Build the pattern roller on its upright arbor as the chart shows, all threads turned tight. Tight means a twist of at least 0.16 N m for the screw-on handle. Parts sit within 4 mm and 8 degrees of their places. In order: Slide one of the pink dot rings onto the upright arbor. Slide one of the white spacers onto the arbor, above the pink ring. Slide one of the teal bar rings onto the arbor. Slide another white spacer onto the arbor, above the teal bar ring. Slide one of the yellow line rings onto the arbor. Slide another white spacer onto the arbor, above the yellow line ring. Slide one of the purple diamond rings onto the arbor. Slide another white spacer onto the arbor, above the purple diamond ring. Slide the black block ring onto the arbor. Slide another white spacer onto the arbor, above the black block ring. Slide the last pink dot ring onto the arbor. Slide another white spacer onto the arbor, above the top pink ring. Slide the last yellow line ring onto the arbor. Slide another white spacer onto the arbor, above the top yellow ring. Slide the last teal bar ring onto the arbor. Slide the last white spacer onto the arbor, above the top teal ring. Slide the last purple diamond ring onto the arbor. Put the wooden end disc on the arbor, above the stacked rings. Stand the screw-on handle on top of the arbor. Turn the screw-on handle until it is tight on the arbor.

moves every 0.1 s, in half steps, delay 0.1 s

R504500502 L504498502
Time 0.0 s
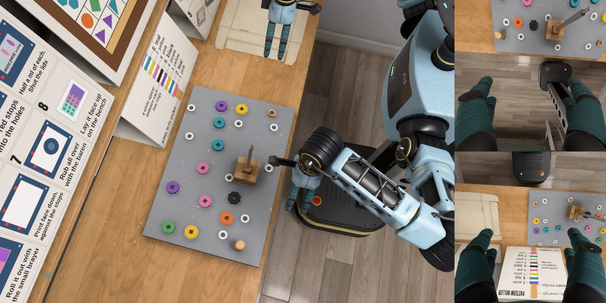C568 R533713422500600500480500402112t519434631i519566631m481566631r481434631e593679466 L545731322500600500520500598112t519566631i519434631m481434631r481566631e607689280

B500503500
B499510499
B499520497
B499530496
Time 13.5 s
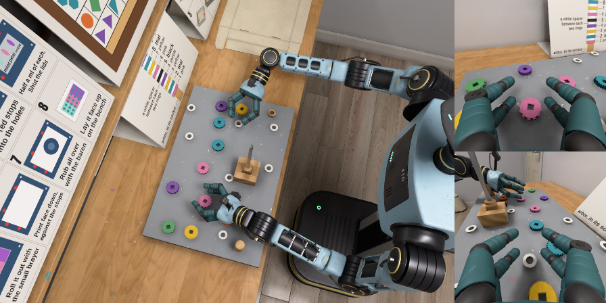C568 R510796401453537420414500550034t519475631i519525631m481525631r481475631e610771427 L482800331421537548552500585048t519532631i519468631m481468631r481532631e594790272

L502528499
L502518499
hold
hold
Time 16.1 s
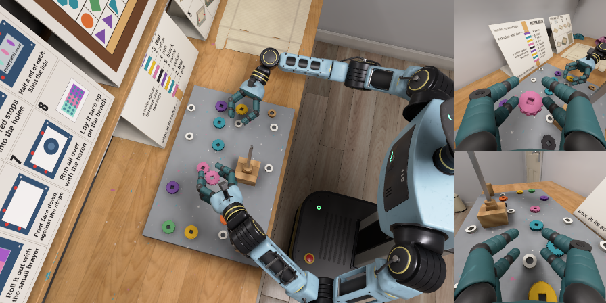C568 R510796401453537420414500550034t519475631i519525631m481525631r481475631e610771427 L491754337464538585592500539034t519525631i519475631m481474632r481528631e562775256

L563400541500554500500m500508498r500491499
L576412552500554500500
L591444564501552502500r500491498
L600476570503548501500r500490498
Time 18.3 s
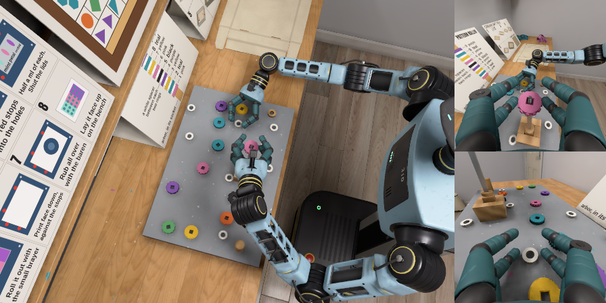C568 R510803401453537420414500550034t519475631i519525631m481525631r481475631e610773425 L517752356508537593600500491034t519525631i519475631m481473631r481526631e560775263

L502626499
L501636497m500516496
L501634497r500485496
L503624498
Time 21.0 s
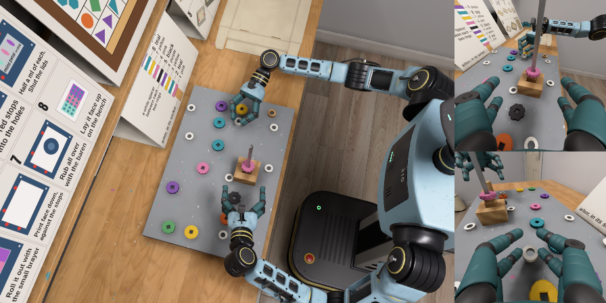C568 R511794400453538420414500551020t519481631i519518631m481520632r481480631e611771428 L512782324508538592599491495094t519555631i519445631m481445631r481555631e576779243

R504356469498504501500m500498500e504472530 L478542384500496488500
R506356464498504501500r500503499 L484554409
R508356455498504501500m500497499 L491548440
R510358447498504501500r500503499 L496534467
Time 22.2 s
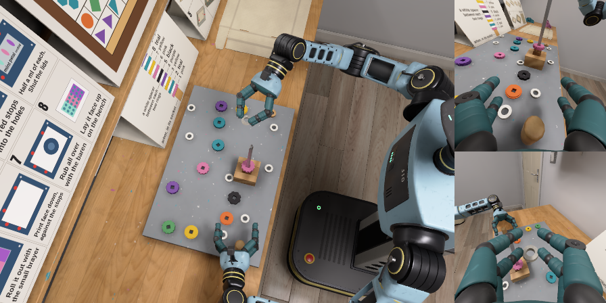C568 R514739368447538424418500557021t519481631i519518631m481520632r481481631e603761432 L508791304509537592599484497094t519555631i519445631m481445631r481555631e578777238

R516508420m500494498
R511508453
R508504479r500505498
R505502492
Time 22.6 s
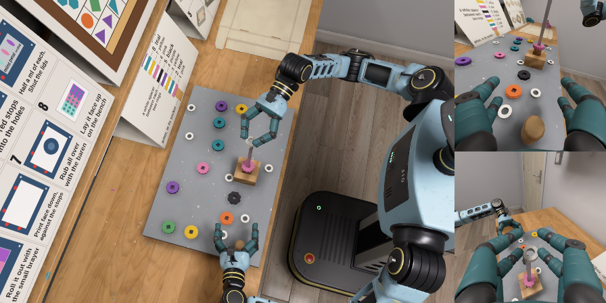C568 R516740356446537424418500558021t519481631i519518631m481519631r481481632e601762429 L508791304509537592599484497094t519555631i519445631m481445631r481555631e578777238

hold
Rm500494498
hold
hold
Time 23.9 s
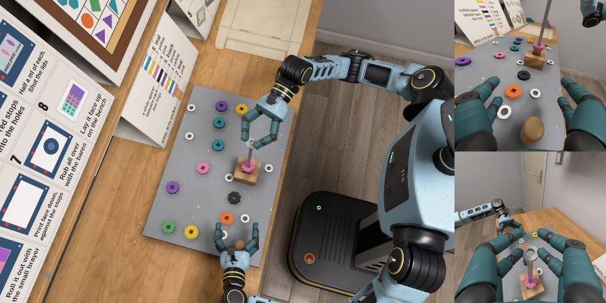C568 R516741355447537424418500558021t519481631i519518631m481519631r481481631e601763429 L508791304509537592599484497094t519555631i519445631m481445631r481555631e578777238

R504510500 L507508500
R506522499m500492498r500507498 L512518500
R504534500 L514528501
R504544500 L514534501
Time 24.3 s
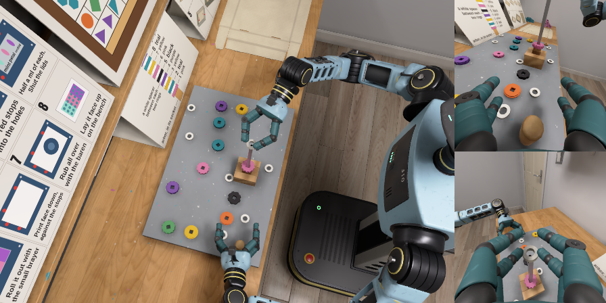C568 R517743355447537424418500558021t519481631i519518631m481519631r481481632e602764429 L509794304509537592599484497094t519555631i519445631m481445631r481555631e579777238

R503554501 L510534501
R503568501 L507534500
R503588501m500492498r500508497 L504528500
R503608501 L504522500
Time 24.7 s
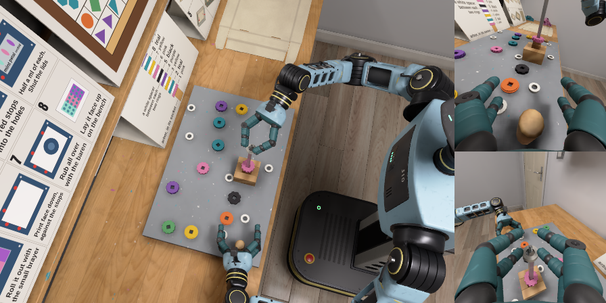C568 R517753355447537424418500558021t519481631i519518631m481519631r481481631e607768428 L510799304509537592599484497094t519555631i519445631m481445631r481555631e581778239

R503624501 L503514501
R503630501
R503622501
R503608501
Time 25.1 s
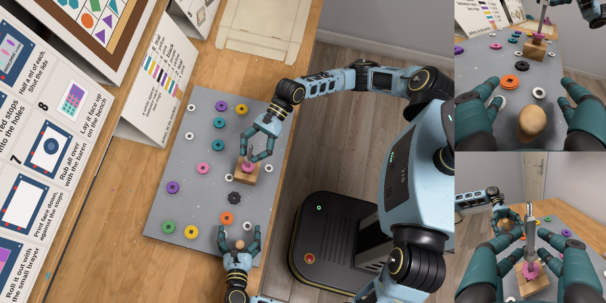C568 R517772355447537424418500557021t519481631i519518631m481519631r481481631e614773426 L510801304509537592599484497094t519555631i519445631m481445631r481555631e581779239

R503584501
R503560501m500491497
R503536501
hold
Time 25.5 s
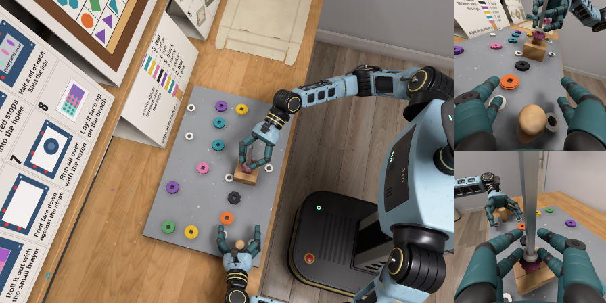C568 R517784355447537424418500557021t519481631i519518631m481519631r481481631e617776424 L510801304509537592599484497094t519555631i519445631m481445631r481555631e581779239

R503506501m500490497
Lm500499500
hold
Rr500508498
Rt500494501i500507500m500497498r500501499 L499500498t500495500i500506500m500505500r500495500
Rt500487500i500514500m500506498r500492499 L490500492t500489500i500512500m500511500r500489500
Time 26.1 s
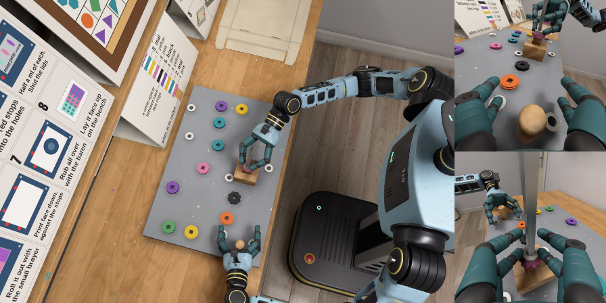C568 R517784355447537424418500558021t519481631i519519631m481519631r481481631e617776424 L510801304509537592599484497094t519555631i519445631m481445631r481555631e581779239

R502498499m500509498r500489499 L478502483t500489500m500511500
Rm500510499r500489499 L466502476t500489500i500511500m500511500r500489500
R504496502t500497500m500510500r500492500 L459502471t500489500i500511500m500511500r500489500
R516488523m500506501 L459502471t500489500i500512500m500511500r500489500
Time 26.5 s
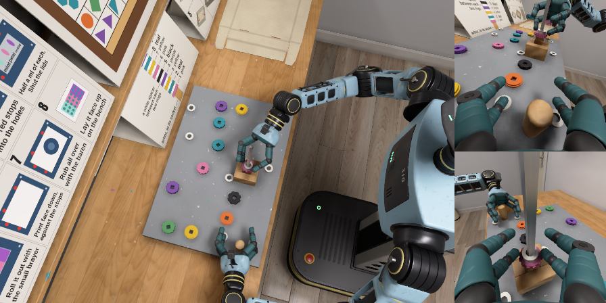C568 R517784355447537424418500558047t519469631i519531631m481527630r481471630e617776424 L507801302509537592599484497068t519542631i519457631m481458631r481543632e577777240

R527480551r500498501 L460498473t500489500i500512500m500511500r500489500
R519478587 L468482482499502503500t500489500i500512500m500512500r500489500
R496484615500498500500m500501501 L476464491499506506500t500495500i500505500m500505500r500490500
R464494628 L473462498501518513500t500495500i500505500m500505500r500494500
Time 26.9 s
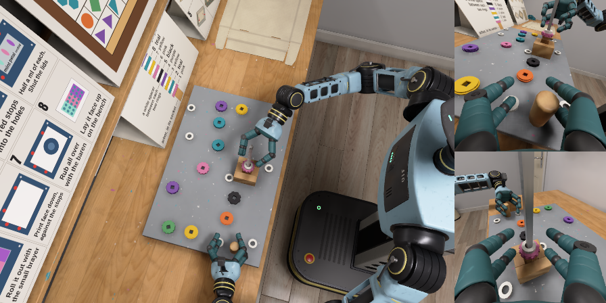C568 R519782363446537424418500558048t519468631i519532631m481532630r481468631e621773429 L500800298509537592599484496041t519528631i519471631m481471632r481531632e571775241

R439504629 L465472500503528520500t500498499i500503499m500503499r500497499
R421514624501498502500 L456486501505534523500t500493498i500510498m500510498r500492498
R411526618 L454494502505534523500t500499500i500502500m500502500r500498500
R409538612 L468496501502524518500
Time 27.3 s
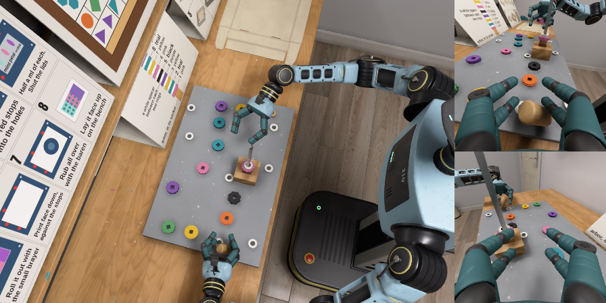C568 R510783383448537423417500556048t519468631i519532631m481533631r481468631e613771429 L495797298519537591598494482031t519523630i519477630m481477631r481524631e559768247

R415552602500498500500 L484496501
R428560582 L496498500499506506500m500498500r500501500
R448560560
R467546534
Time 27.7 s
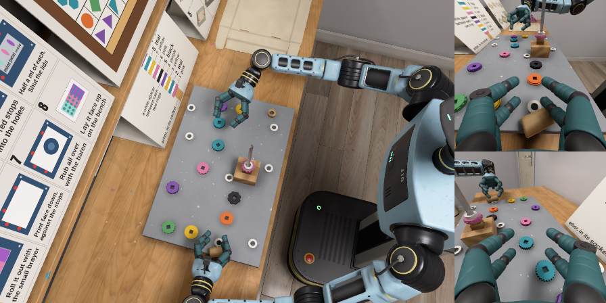C568 R497791399449536422416500555048t519468631i519532631m481533631r481468631e598765424 L492796298524538590597500474033t519525631i519475631m481475631r481525631e554765250

hold
hold
hold
hold
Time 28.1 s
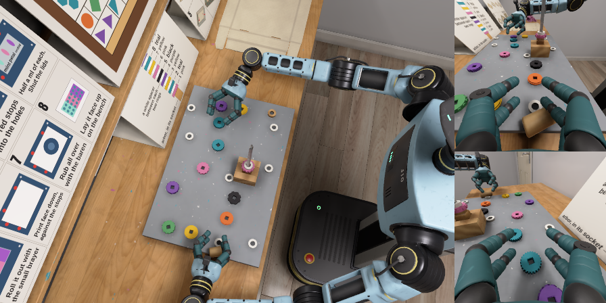C568 R494796402449537422417500555048t519468631i519532631m481533631r481468631e595764422 L491796298524538589597500474033t519525631i519475631m481475631r481525631e554765250

hold
R503512501
R503524501
R503534501
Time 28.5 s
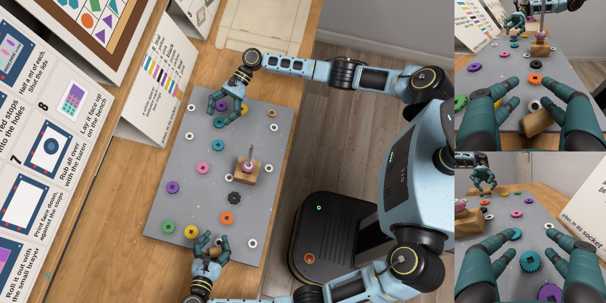C568 R494797402449537423417500556048t519468631i519532631m481533631r481468631e594764422 L491796298524538589597500474033t519525631i519475631m481475631r481525631e554765250

R502536499
R503534498
R504528500
hold
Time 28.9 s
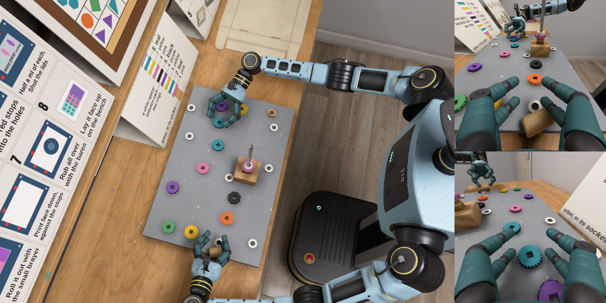C568 R494803402449537423417500556048t519468631i519532631m481533631r481468631e592763419 L491797298524538589597500474033t519525631i519475631m481475631r481525631e554765250

hold
hold
hold
R503500498t500505500i500495500m500495500r500505500
hold
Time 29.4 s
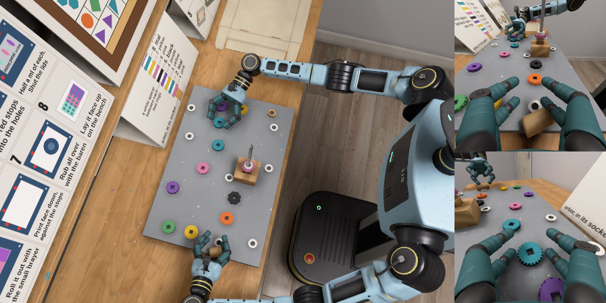C568 R494804402449537423417500556047t519469631i519532631m481532631r481469631e592763419 L491796298524538589597500474033t519525631i519475631m481475631r481525631e554765250

Rt500505500i500495500m500495500r500505500
Rt500504500i500495500m500495500r500504500
Rt500501500i500498500m500498500r500501500
R503496498t500504499i500493498m500492498r500508498
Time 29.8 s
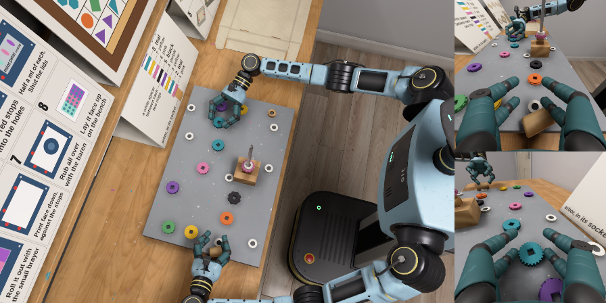C568 R494804402448537423417500556036t519474631i519526631m481530631r481472631e592763419 L491796298524538589597500474033t519525631i519475631m481475631r481525631e554765250

R503478498t500508497i500487496m500485496r500514496
R503456498t500510497i500485495m500483495r500517495
R509422492t500498501i500503501m500497500r500501500
R514396484m500497501e540502539
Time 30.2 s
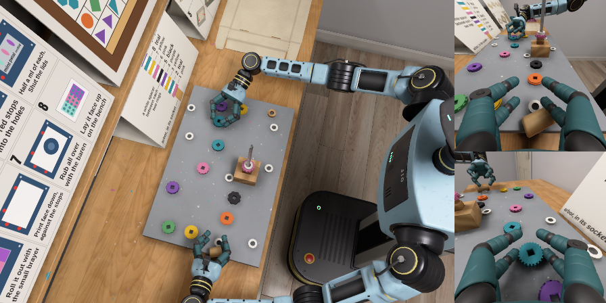C568 R494799402448538423417500556017t519482629i519515628m481528631r481474631e594764421 L491797298524538589597500474033t519525631i519475631m481475631r481525631e554765250

R523376476t500493502i500510503m500496501r500502501
R528368469500500500500m500495500
R531364462m500494499r500504500
R533366458r500505499
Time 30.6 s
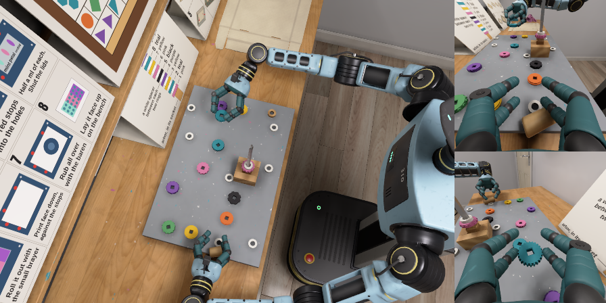C568 R497780398448538424417500556033t519475631i519524631m481527632r481472632e601764428 L491796298524538589597500474033t519525631i519475631m481475631r481525631e554765250

R534366456498500501500m500494499r500506499
R535368450m500494499
R536370445r500507499
R538374439m500493498
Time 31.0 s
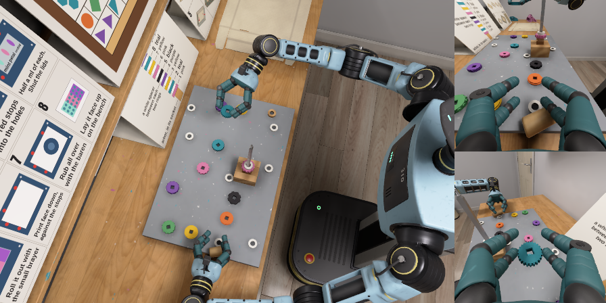C568 R502760390447538424418500557034t519475631i519525631m481527632r481472632e604761433 L491796298524538589597500474033t519525631i519475631m481475631r481525631e554765250

R540378431r500508498e493468519
R542386423e488468515
R545402409m500492499r500509498e484474508
R546424396498500501500r500509498
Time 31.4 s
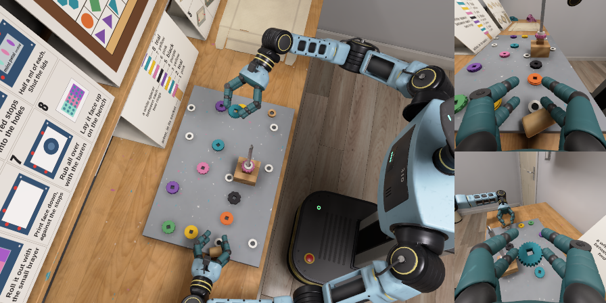C568 R507742379447538424418500557034t519475631i519525631m481527631r481473632e603756435 L491796298524538589597500474033t519525631i519475631m481475631r481525631e554765250

R546458387
R546492385m500491498r500510497
R542514397
R536524417r500510497
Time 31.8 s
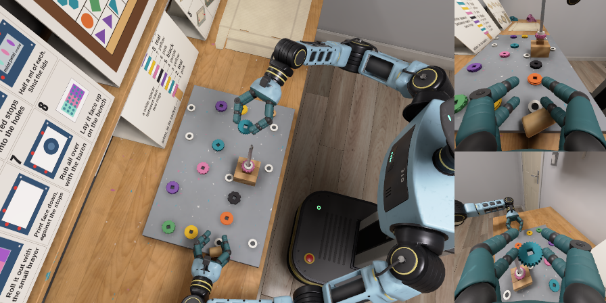C568 R514738362447538424418500557034t519475631i519525631m481527632r481473631e601757434 L491797298524538589597500474033t519525631i519475631m481475631r481525631e554765250

R524520448m500490497r500510497
R514512473m500489497r500511497
hold
Rm500489497
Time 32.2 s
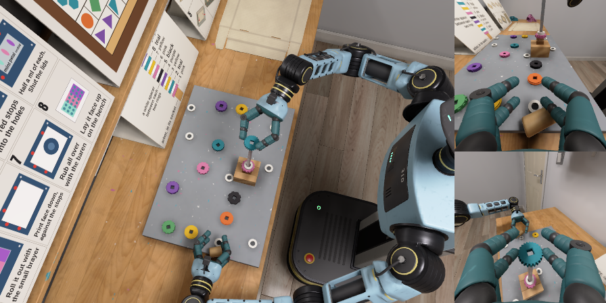C568 R517740355447538424418500557034t519475631i519525631m481527631r481473631e601759433 L491796298524538589597500474033t519525631i519475631m481475631r481525631e554765250

Rm500488497r500512497
hold
R503500501 L504500500
R504510502500496500500m500487497r500513497 L511508503
R504522502500494500500 L518518503
R504534502500494500500 L519530505
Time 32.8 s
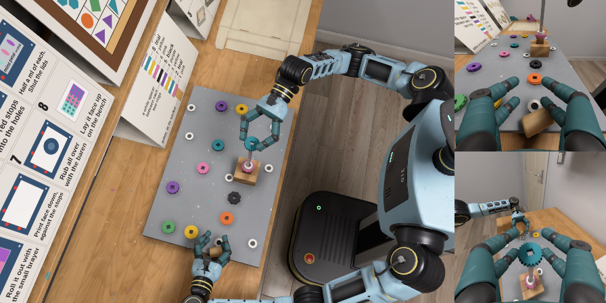C568 R517742355448538423417500556034t519475631i519525631m481527631r481473631e602759432 L492798298524538589597500474033t519525631i519475631m481475631r481525631e555766249

R504542502r500514497 L517534504
R502552503m500486496 L514538503
R500564500502498499500 L510542501
R494586499m500485496r500515497 L506542499r500507502
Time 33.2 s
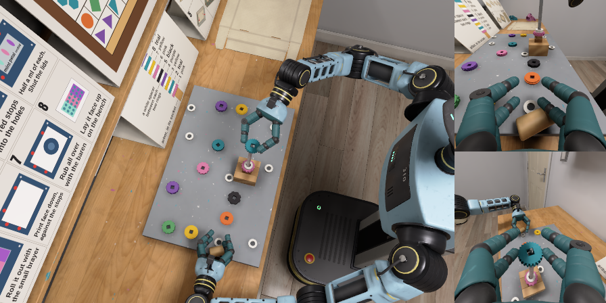C568 R518749356449537422416500554034t519475631i519525631m481527631r481473631e605762432 L494799299524538589597500474033t519525631i519475631m481475631r481518629e555766250

R493606497 Lr500510503
R493500493 L494504494502500499500i500501500m500501500
Rm500485496r500516496 L494504494r500512504
Lr500513504
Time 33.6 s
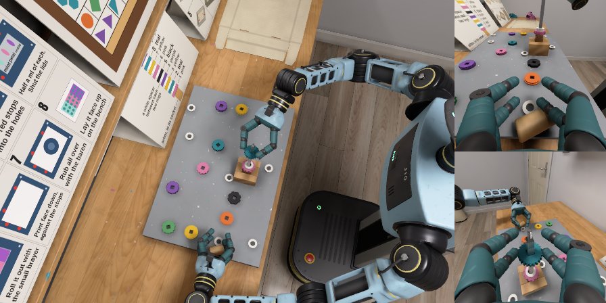C568 R517755356450538422416500554034t519475631i519525631m481527631r481473632e606764431 L493799300525539589597497474033t519525631i519476631m481475631r481521630e555766250

R500478496500500500500m500484496r500517496 Lr500511503
Lr500508502
Lr500507501
Rr500517495 L505506497
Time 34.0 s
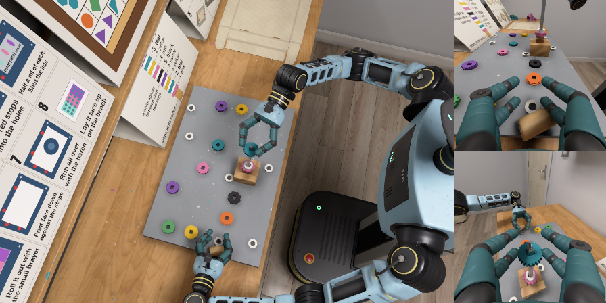C568 R517752355450538422416500554034t519475631i519525631m481527631r481473632e605763432 L493799300524538589597498474033t519525631i519476631m481476631r481525632e555766250

Rm500483496r500518495 L503504498
hold
L503500498
L503500498r500506500
Rm500482495r500519494 L503498498
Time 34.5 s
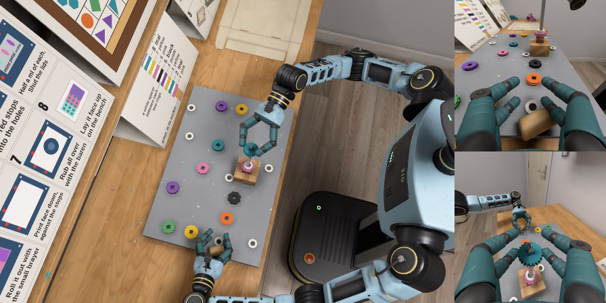C568 R517752355450538422416500554034t519475631i519525631m481527631r481473632e605763432 L493799300525538589597499474033t519525631i519476631m481476631r481527632e555766250

L502498499r500504500
L502496499r500503500
Rm500481495r500519494 Lr500501500
hold
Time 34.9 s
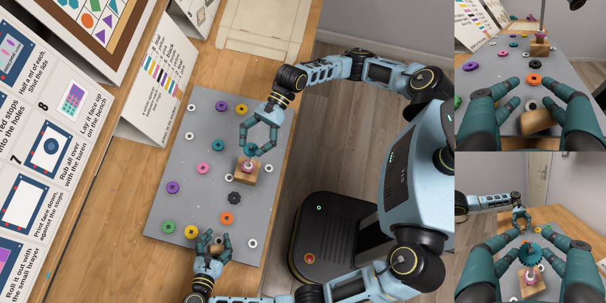C568 R517752355450538422416500554034t519475631i519525631m481527631r481474632e605763432 L493798299525537589597499474033t519525631i519476631m481476631r481529632e555766250

Rr500520493 Lr500499499
R503500501m500480494 Lr500498499
R503508501 L503498501r500497499
R501518502 L503494501r500497500
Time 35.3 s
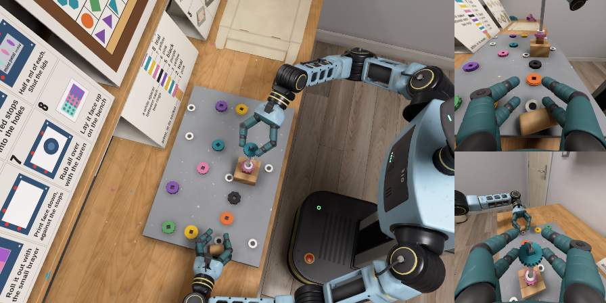C568 R517752355450538422416500554034t519475631i519525631m481527632r481474631e605763432 L493798299524537590597499474033t519525631i519476631m481476631r481527631e555766250

R501530502m500479494 L503488501r500497500
R501538502r500520493 L503482501r500497500
R503546501 L503476501
R503554501m500478493r500521493 L503472501r500499500
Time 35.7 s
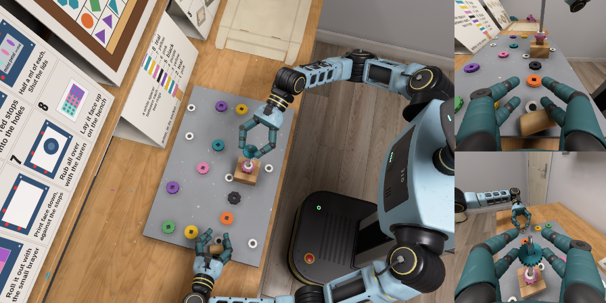C568 R517757355450538422416500554034t519475631i519525631m481527632r481474631e607765431 L493796299524537589597499474033t519525631i519476631m481476631r481524631e556766250

R503572501 L503470501
R503590501 L503468501
R503600501 L503470501500500500500
R503598501m500477493 L503472501
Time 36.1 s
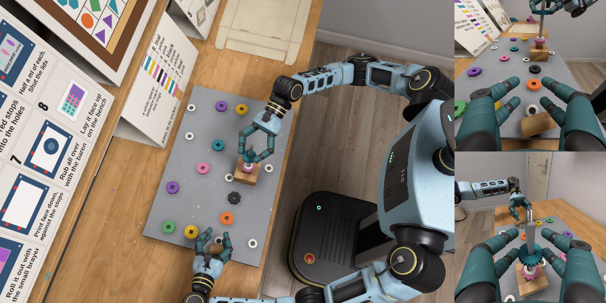C568 R517770355450537422416500554034t519475631i519525631m481527631r481474631e611769429 L493792299524538589597499474033t519525631i519476631m481476631r481524631e556766249

R503584501r500522493 L503476501
R503564501m500477492 L503482501
R503542501 L503488501
R503522501m500476492
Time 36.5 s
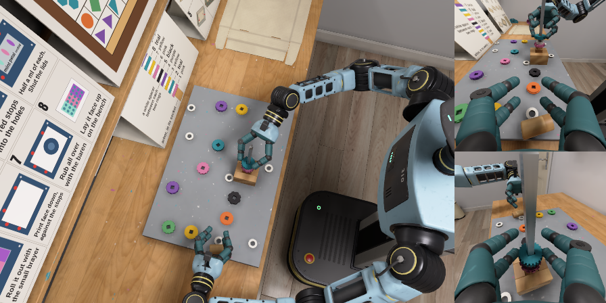C568 R517781355450537422416500554034t519475631i519525631m481527631r481474631e614773427 L493789299524538589597499474033t519525631i519476631m481476631r481524631e556766248

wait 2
Rr500523493
hold
Rm500475491
hold
Rr500524492
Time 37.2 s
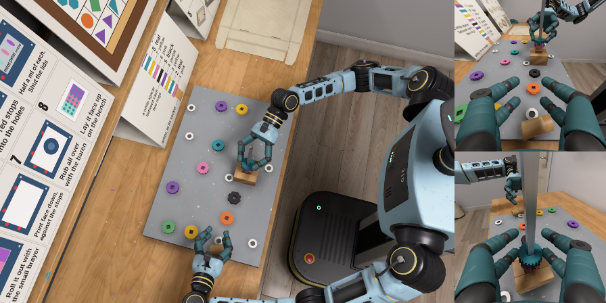C568 R517782355450538422416500554034t519475631i519525631m481526631r481474631e614773427 L493788299524537589597499474033t519525631i519476631m481476631r481524631e556766248

Rm500475491 L504498502
hold
hold
Rr500525492
Rm500474491
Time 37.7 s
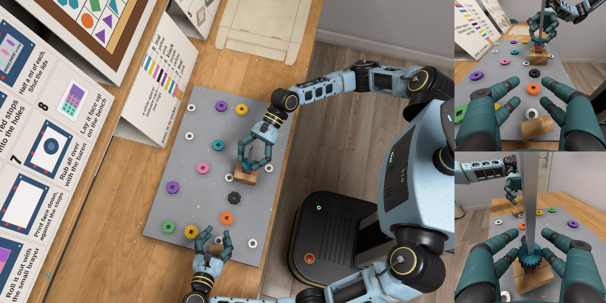C568 R517782355450538422416500554034t519475631i519525631m481526631r481473631e614773427 L493788300524537589597499474033t519525631i519476631m481476631r481524631e556766248

hold
Rr500526491
Rt500491500i500509500m500482493r500517494 L509498499500498500500
R502498499t500485500i500516500m500490496r500509496 L534498498500494500500
Ri500514500m500493497r500507497 L562496494498486501500
R502498499m500496498r500505498 L592500493500474500500
Rm500498499r500503499 L611504493501464502500
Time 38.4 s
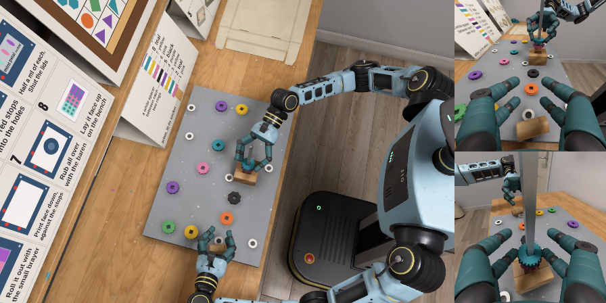C568 R517783355450538422416500554060t519461631i519538631m481527630r481472630e614773427 L497788299520538590598499478033t519525631i519476631m481476631r481524631e566772242

Rm500500499r500500499 L618516493501458502500
R507496507500502500500m500502499r500498499 L613526494503458501500
R519488531500506500500m500504500r500496500 L595538493503466501500t500499500
R532480563500514500500m500506500r500494500 L570542495503476501500
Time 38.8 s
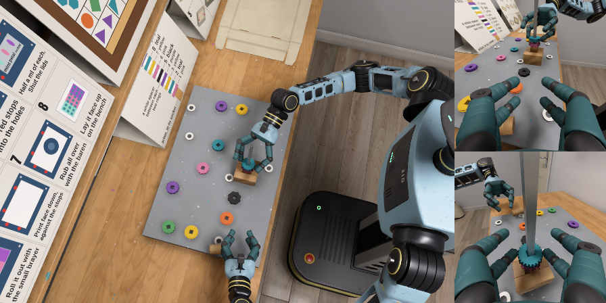C568 R517782355450538422416500554063t519460631i519539631m481529629r481471630e615773428 L514791298500538592600500500033t519525631i519476631m481476631r481524631e592779234

R534482597500526500500m500509501r500491501 L543532497
R526488618500538500500m500509501r500491501e585462558 L521520499
R512498626500546500500
R499504625500552500500m500504501
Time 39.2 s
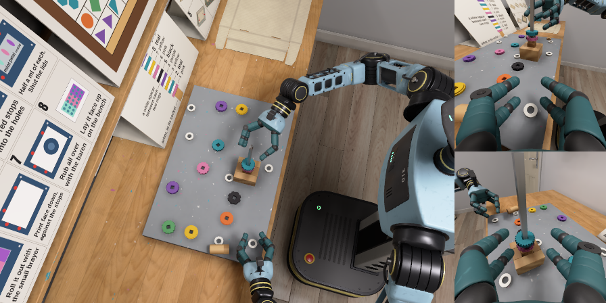C568 R521780370439538430424500566063t519460631i519540631m481537630r481462631e627768436 L520796298492538592600501508032t519524631i519476631m481476631r481524631e600780234

R492512620498554501500
R487518616499554503500
R484524615501554502500
R481534618501554502500
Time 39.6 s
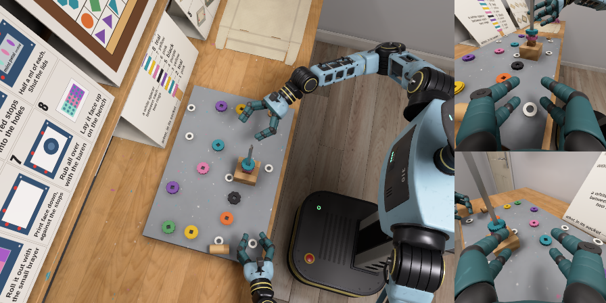C568 R519782389422538449446500584064t519460631i519540631m481540631r481460631e636765439 L520796298492538592600500508032t519524631i519476631m481476631r481524631e600780234

R477546620500554500500
R478558617500550500500
R479564600500540500500
R484562578500528500500
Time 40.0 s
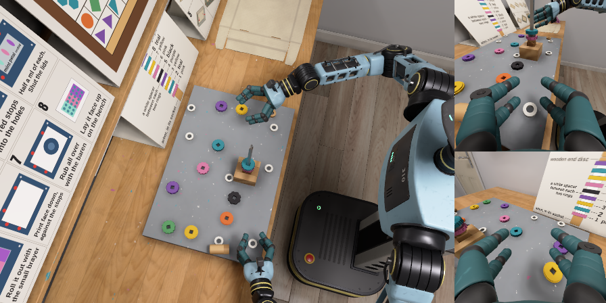C568 R515789407412537472470500595064t519460631i519540631m481540631r481460631e640769436 L520796298492538592600500508032t519524631i519476631m481476631r481524631e600780234

R492546547
R497526525
hold
hold
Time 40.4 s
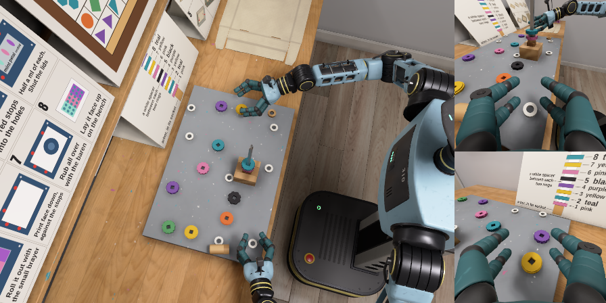C568 R514796416409537480478500598064t519460631i519540631m481540631r481460631e640770434 L520796298492538592600500508032t519524631i519476631m481476631r481524631e600780234

hold
hold
hold
L503510501
L503522501
